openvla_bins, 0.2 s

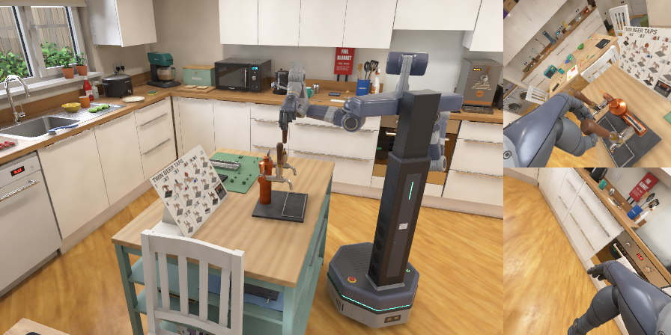R 1070 -165 2180, 0 91 42, -21 -41 89, 96, tips 15 -12 123, 21 106 124, 4 106 125, -13 107 122, -28 104 102. L 156 -192 1588, 1 91 41, 38 -38 84, 22, tips 16 -27 124, 23 -65 125, 6 -64 125, -10 -43 56, -22 -42 51. Base. Camera 877, 0 -91 -42

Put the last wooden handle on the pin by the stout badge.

128 128 128 128 128 128 255 128 128 128 128 128 128 128 128 128 128 128 128 128 128 128 128 138 133 128 128 128 20 127 128 129 128 128 128 128 128 128 128 128 128 128 128 128 128 128 128
